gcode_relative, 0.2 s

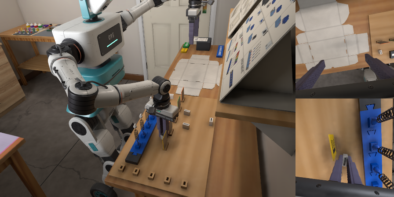R 454 -191 28, 1 0 -100, -97 24 -1, 13. L 466 362 284, 0 0 -100, 0 -100 0, 128. Base. Camera 692 -838 700, -35 75 -56, 93 37 -8

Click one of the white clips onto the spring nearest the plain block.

T1 G91 G1 X0.0 Y0.0 Z20.0 A0.0 B0.0 C0.5 S0.0
